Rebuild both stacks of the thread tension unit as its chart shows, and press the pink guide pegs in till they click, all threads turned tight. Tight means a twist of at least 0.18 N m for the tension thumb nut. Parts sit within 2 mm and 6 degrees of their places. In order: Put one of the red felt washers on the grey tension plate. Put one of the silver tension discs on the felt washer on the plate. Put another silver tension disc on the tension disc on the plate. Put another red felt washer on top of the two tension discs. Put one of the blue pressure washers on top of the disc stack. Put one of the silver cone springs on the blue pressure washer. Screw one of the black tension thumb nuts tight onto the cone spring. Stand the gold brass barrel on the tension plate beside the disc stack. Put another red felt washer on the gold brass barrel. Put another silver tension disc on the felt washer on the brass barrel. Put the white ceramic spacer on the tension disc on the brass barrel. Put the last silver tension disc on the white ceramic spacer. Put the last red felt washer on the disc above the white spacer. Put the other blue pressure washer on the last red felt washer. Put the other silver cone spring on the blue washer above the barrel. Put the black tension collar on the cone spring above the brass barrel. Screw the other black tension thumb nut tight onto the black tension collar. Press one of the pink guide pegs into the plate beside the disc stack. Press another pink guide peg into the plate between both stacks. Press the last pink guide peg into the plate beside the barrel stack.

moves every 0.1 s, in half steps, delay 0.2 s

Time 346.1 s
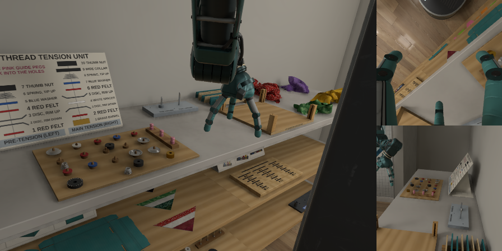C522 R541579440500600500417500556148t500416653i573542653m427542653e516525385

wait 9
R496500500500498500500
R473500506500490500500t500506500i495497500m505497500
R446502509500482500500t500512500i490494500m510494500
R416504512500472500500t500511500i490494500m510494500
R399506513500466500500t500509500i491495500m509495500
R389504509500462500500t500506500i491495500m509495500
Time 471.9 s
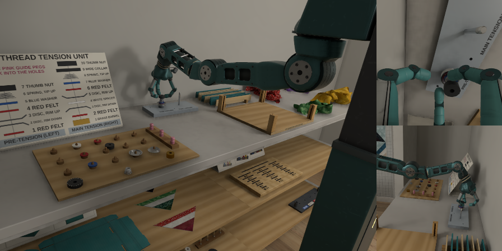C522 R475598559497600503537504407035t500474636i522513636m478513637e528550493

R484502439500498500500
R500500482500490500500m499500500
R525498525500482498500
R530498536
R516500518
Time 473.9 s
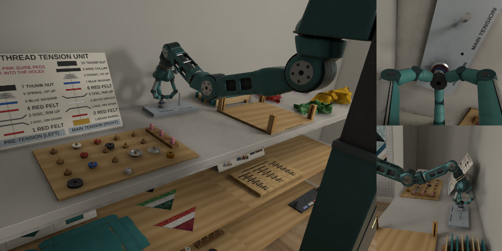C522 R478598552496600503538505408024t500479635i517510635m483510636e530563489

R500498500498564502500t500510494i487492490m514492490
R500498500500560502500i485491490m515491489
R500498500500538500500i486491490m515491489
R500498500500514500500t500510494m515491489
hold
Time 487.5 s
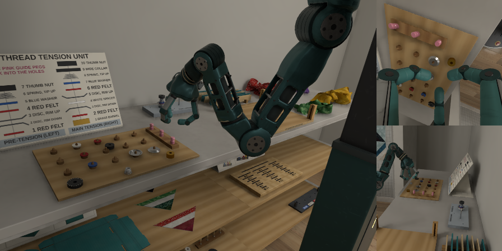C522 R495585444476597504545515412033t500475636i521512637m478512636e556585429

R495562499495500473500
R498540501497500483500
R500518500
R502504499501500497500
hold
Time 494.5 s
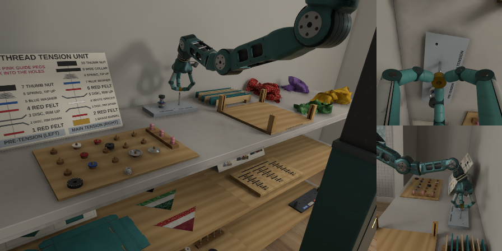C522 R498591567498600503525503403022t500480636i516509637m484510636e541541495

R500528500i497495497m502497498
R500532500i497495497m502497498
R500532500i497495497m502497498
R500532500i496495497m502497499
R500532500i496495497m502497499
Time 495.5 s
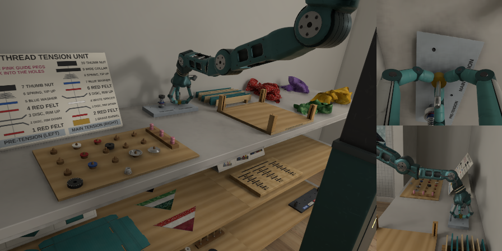C522 R498607567498600503525503403022t500480636i516509636m483510636e541541495

Ri496495497m502497498
Ri496495497m502497498
Ri497495497m502497498
Ri497495497m502497498
Rt500502499i498498498m501498499
Rt500499500i499500500m500500501
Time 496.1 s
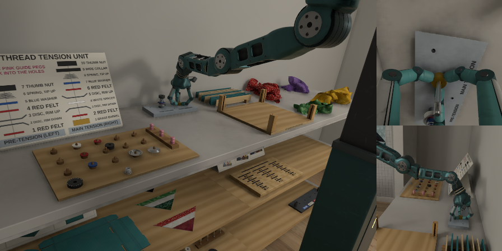C522 R498608567498600503525503403022t500480636i516509636m484510636e541540495

Ri501500500m499500500
Rt500498500i501501500m498501500
Rt500498500i502501500
Rt500497500i503501500m497502500
Ri503502500
hold
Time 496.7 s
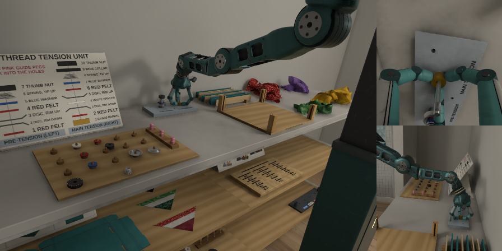C522 R498608567498600503525503403026t500478636i518510637m482510636e541540495

hold
Rm499501500
R500484500
R500458500
R500428500
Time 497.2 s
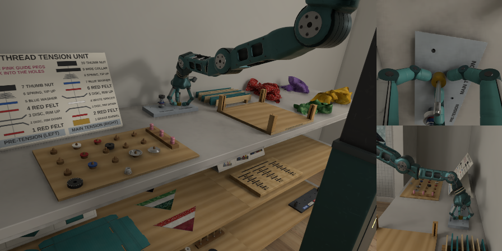C522 R498608567498600503525503403032t500476636i521512637m479512636e541540495

R500402500
R500402500
R500420500
R494448485499496498500t500501500m501500500
R480476463499494498500
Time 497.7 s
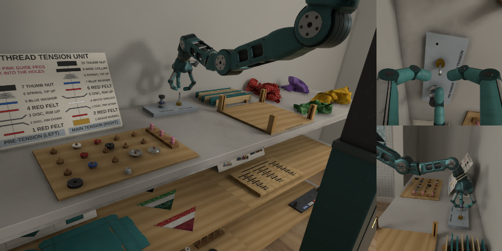C522 R498587567497600503525504403032t500476636i521512637m479512636e541541495

R465496437499490498500
R452502415499484498500
R446502404499482498500
R445500403497482499500
R446500402497482499500
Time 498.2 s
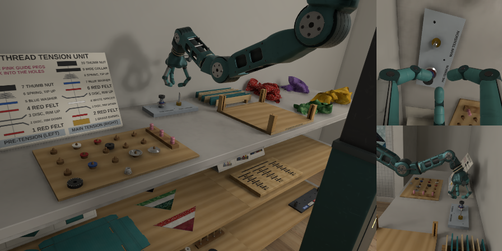C522 R490583552498600503534503406031t500476636i521512637m479512636e538547488

R446502402497480499500
R446500402497480499500
R445500403499480498500
R445500403499480498500
R445500403497480499500
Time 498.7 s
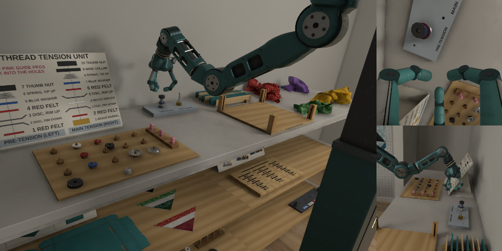C522 R477583529498600502549502413031t500476636i521512637m479512636e532555475

R446500402498478501500
R446500402498478501500
R446500402499478498500
R445500403499480498500
R445500403499480498500
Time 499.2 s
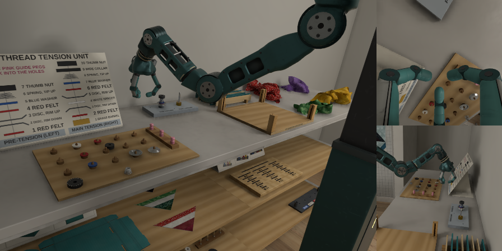C522 R462583502498600501565502424031t500476636i521512637m479512636e526557462

R446500404498480501500
R446500402498478501500
R446498402500480500500
R445500403500480500500
R446504404500480500500
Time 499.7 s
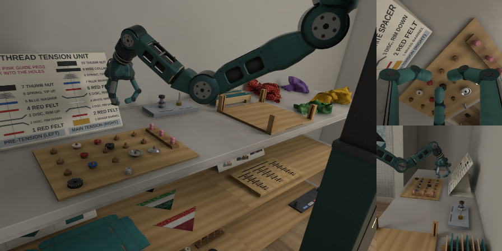C522 R446583474500600500580501439031t500476636i521512637m479512636e519555450

R454528418498482501500
R469564444498490501500
R485582471500496500500
R495574491
R500550500
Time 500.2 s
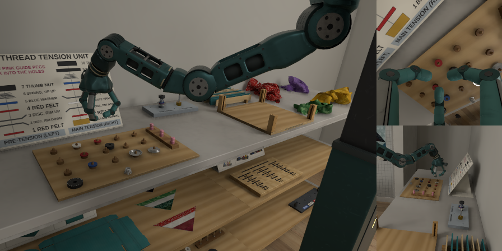C522 R435589454500600500587500451031t500476636i521512637m479512636e513550439

R501522502498500501500
hold
R500500500
hold
R500508500
R502522499
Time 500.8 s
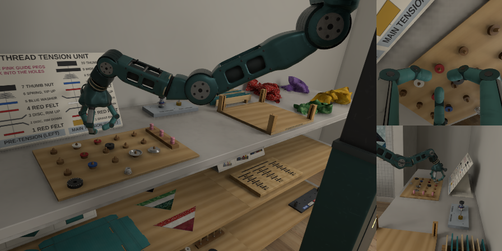C522 R434600453500600500587500451031t500476636i521512637m479512636e514552438

R502536499
R500540500
R500534500
R500524500
R500514500
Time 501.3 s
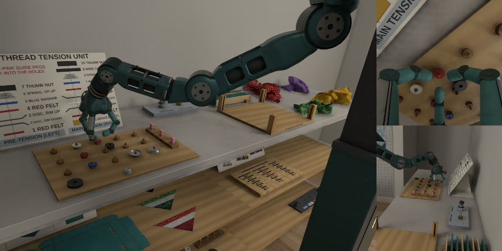C522 R434607453500600500587499451031t500476636i521512637m479512636e515553438

hold
hold
Rt500502500i497499500m502499500
Rt500504500i496497500m504498500
Rt500504500
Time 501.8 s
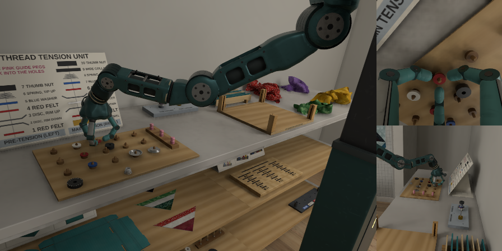C522 R434610453500600500587500451031t500477636i521512637m479512636e515553438

Rt500504500i495497500m504498500
Rt500503500i495497500m504498500
Rt500503501m504498501
Rt500499500i500500499m504498500
Rt500500499i498499498m501499499
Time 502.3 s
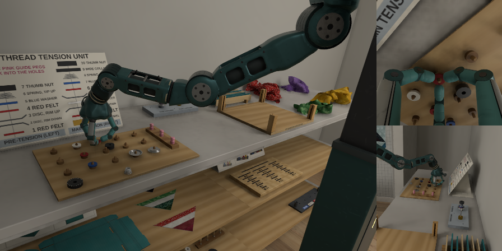C522 R434610453500600500587500451019t500482636i515509637m485509636e515553438

Rt500502498i495497497m504498497
Ri496497498m502499497
hold
Rm503498498
hold
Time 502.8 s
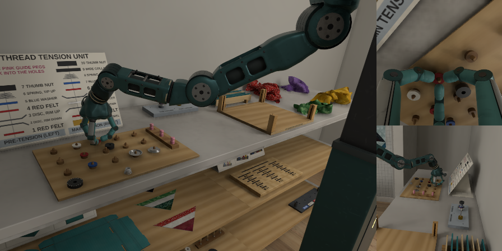C522 R434610453500600500587500451018t500481636i515509637m485508636e515553438

hold
R500490500
R500476500t500503498i496497498
R500458500i496497497
R500442500i496497497
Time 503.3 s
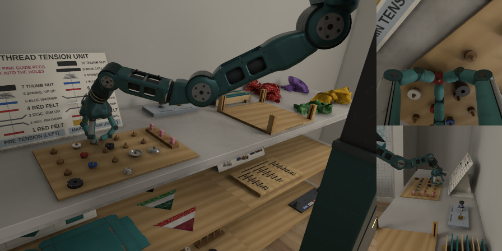C522 R434609453500600500587500451018t500481636i515508637m485508636e515553438

R500418500i495497497
R503404505
R515412529500504500500i495496497m504497497
R531432556500510500500t500504498i495496497
R545464580500516500500i495496496
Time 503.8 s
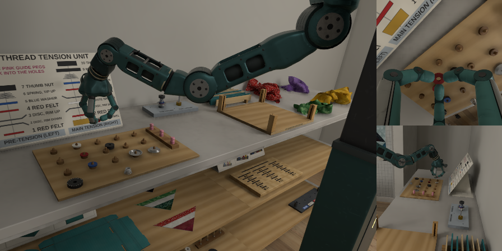C522 R435589453500600500587500451018t500482636i515508637m485508636e514551438

R551488590499518498500i495496496
R553500597499520498500i495496496m504497497
R553502597500520500500
R552502595502520499500
R553500594502520499500i495496496m504497497
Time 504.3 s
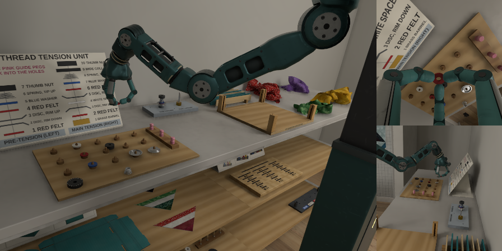C522 R447582476499600500578500438018t500482636i515508637m485508636e518554448

R554498596500520500500i495496496m504497497
R554500596500520500500i495495496m504497497
R553500597502520499500i495495496m504497497
R553500597502522499500i495495496m504497497
R552500595500522500500i495495496m504497497
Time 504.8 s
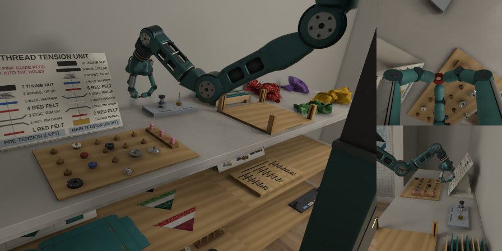C522 R460582499499600500567501426018t500482636i515508637m485508636e524557461

R552500595500520500500i495495496m504497497
R554500596502520499500i495495496m504497497
R554500596503520501500i495495496m504497497
R553500594501520502500i495495496m504497497
R552500595500518500500t500504497i495495496m504497497
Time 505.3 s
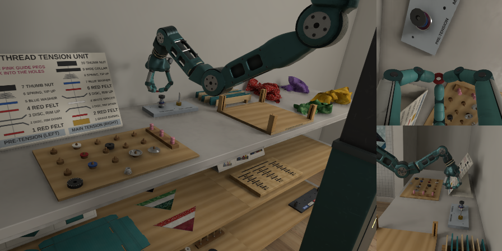C522 R475583527499600501550501413018t500482636i515508637m485508636e530555473

R553498597502518499500i495495496m504497497
R554500596503518501500i495495496m504497497
R553500594503518501500i495495496m504497497
R550498591501516502500i495495496m503497497
R540498576501514502500i495495496m503497497
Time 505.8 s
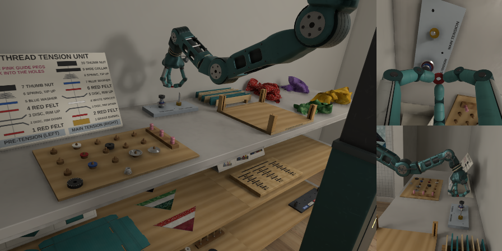C522 R490583552499600501534501406018t500482636i515508637m485508636e536548487

R530500554503510501500i495495496m503497497
R516500528i495495496m503497497
R505498509i495495496m503497498
Ri495495496m503497498
Ri495495496m503497498
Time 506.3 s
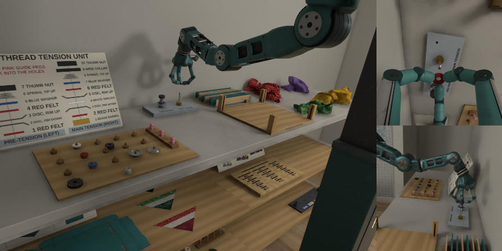C522 R498583567499600502526502403018t500482636i515508637m485508636e540538496

R500502500i495495496m503497498
R499512498503500493500i495495496m503497498
R500524496505502488500i495495496m503497498
R498530497504500491500i495495496m503497498
R499528498i495495496m503497498
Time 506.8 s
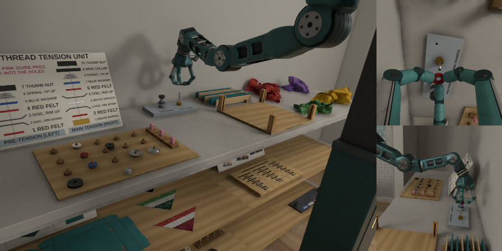C522 R498584567502600503526503403018t500482636i515508637m485508636e540538496

R500528500i495495496m503497498
R500528500i495495496m503497498
R500526500i495495496m503497498
R500524500i495495496m503497498
R500526500i495495496m503497498
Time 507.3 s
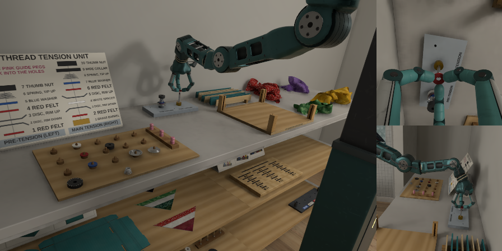C522 R498592567505600504526503403018t500482636i515508637m485508636e539539494

R500530500i495495496m503497498
R500532500i495495496m503497498
R500532500i495494496m503497498
R500532500i495494496m503497498
R500530500i495494496m503497498
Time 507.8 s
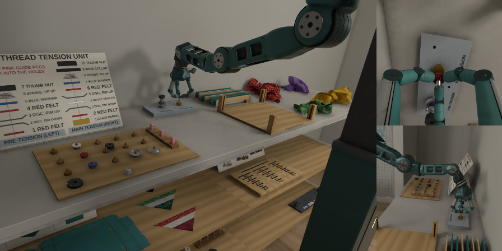C522 R498599567505600504526503403018t500482636i515508637m485508636e539539494

R500520500i495494496m502497498
R500510500i495494496m502497498e496484505
Ri495494496m502497498e498486504
R500500500i495494496m502497498
Ri495494496m502497498
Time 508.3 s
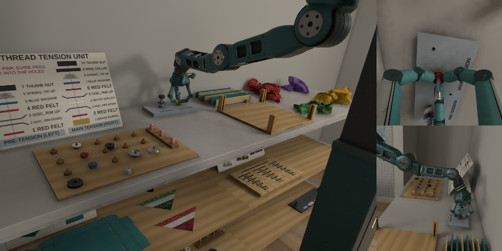C522 R498605567505600504526503403018t500482636i515508637m485508636e539537495

Ri495494496m502497498
Rt500503498i497496497m502498499
Rt500501499i499498499m501499499
R500500500t500499500i501500500m499500500
Rt500498500i501501500m499501500
Rt500497500i502501500m498501500
Rt500495500i506504500m495503500
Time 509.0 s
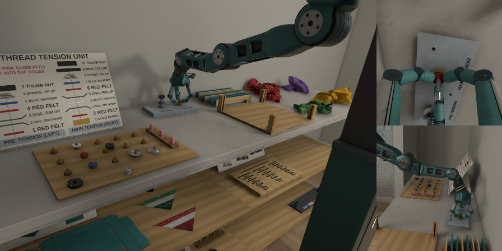C522 R498605567504600504526503403018t500481636i515508637m485508636e539536495

hold
Rt500498500
hold
hold
R500496500
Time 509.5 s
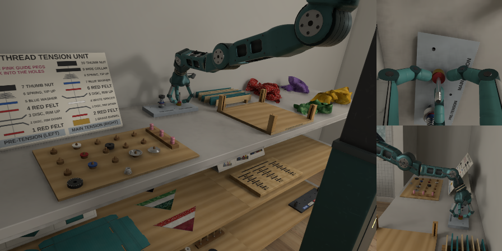C522 R498605567504600504526503403029t500476636i520512637m481511636e539536495

R500472500
R500444500
R500414500
R499400494t500498500i502501499m497502500
R496420463497498502500t500492500i506504499m492504500
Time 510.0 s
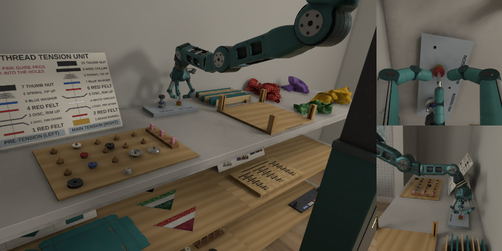C522 R498599567504600505526503403031t500476636i521512637m480512636e539539494

R491454426494496506500
R488484402492494507500
R486496390493492504500
R486502387496492500500
R484502386497490499500
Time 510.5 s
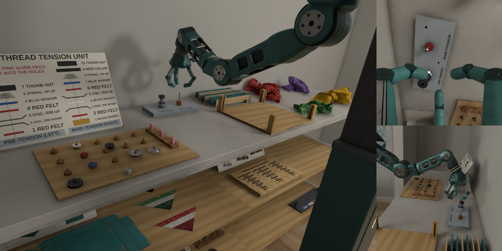C522 R496582554500600503528502404045t500469636i527515636m473516636e540549488

R484502386497490499500
R484504386497488499500
R484504386497486499500
R484502386499486498500
R484502386499486498500
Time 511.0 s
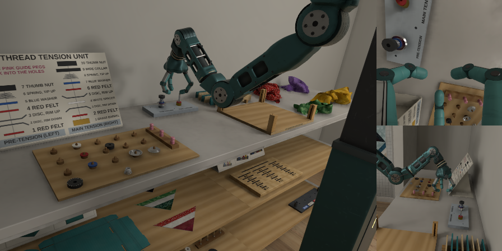C522 R492582524499600501537502407047t500468636i527516636m472516636e540564472

R484502386497484499500
R485502388497482499500
R485502388499482498500
R485502388499480498500
R483500389497480499500
